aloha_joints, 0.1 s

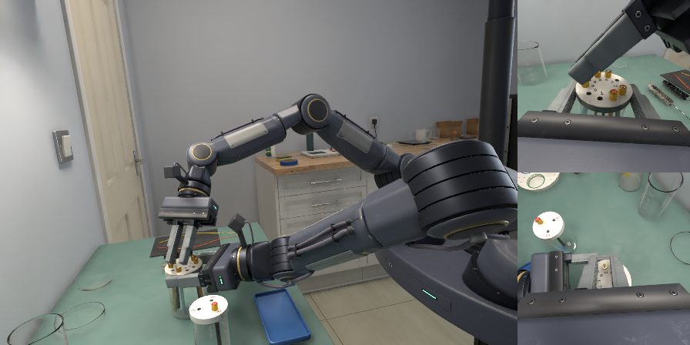R joints -14 57 -7 52 26 51 113, 700 4 129, 31 59 -74, 88 -47 0, 18. L joints 10 66 35 91 -5 -40 130, 696 -21 88, 90 -42 -16, -42 -91 -1, 74. Torso joints 480. Camera 641 574 391, -19 -96 -19, -97 21 -8
[0.182, 1.151, 0.612, 1.586, -0.094, -0.700, 2.272, 0.68, -0.241, 0.995, -0.126, 0.911, 0.449, 0.896, 1.965, 0.16, 0.480]

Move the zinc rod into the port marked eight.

[0.182, 1.155, 0.606, 1.585, -0.087, -0.692, 2.272, 0.59, -0.236, 1.002, -0.123, 0.918, 0.452, 0.882, 1.954, 0.16, 0.480]
